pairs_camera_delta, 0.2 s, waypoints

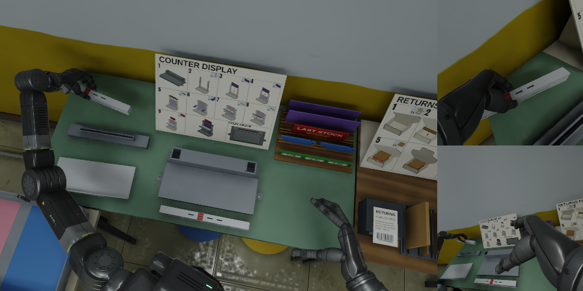R 191 177 744, -75 -22 63, 40 -90 16, 96, tips 15 -12 123, 21 106 124, 4 106 125, -13 107 122, -28 104 102. L -457 -187 1218, 21 45 87, -40 85 -34, 18, tips 14 -31 126, 21 -64 127, 4 -64 126, -12 -74 122, -27 -75 109. Base. Camera 1163, 2 -37 -93

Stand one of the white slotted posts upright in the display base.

R: position x=+0 y=+0 z=+0 | L: position x=+0 y=-1 z=-4 grip=-15 thumb thumb_x=+2 thumb_y=-29 thumb_z=-10 index index_x=-1 index_y=+13 index_z=-4 middle middle_x=+1 middle_y=+14 middle_z=-6 ring ring_x=+0 ring_y=+0 ring_z=+0 little little_x=+0 little_y=+0 little_z=+0 | base forward=+0 left=+0 turn_left=+0.0
